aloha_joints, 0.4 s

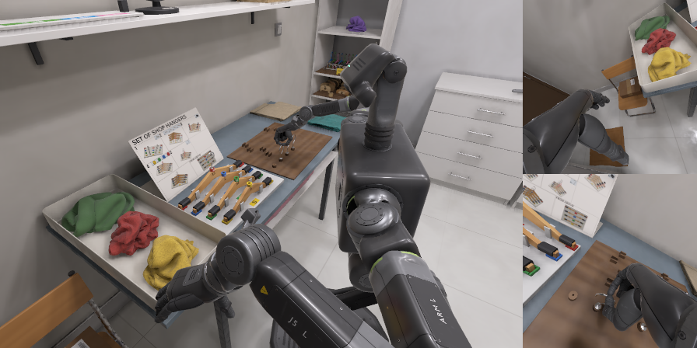R joints 88 111 -106 94 104 -30 1, 313 -628 96, 9 20 -97, 92 -40 0, 0, tips 17 38 107, 19 52 108, 6 43 73, -10 40 65, -22 39 59. L joints 66 101 -42 131 86 -70 36, 354 381 295, 0 0 -100, -100 0 0, 96, tips 15 12 123, 21 -106 124, 4 -106 125, -13 -107 122, -28 -104 102. Torso joints 253. Base. Camera 186 653 806, 15 -81 -57, -98 -18 0
[1.144, 1.762, -0.740, 2.291, 1.502, -1.226, 0.627, 1.00, 0.015, 0.012, 0.123, 0.021, -0.106, 0.124, 0.004, -0.106, 0.125, -0.013, -0.107, 0.122, -0.028, -0.104, 0.102, 1.528, 1.934, -1.846, 1.641, 1.814, -0.521, 0.023, 0.00, 0.017, 0.038, 0.107, 0.019, 0.052, 0.108, 0.006, 0.043, 0.073, -0.010, 0.040, 0.065, -0.022, 0.039, 0.059, 0.253, 0.000, 0.000, 0.000]

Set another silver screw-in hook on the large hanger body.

[1.150, 1.760, -0.731, 2.288, 1.510, -1.236, 0.625, 1.00, 0.015, 0.012, 0.123, 0.021, -0.106, 0.124, 0.004, -0.106, 0.125, -0.013, -0.107, 0.122, -0.028, -0.104, 0.102, 1.518, 1.941, -1.751, 1.690, 1.782, -0.600, 0.058, 0.00, 0.018, 0.043, 0.104, 0.020, 0.048, 0.106, 0.006, 0.043, 0.069, -0.010, 0.040, 0.061, -0.020, 0.040, 0.055, 0.250, 0.000, 0.000, 0.000]
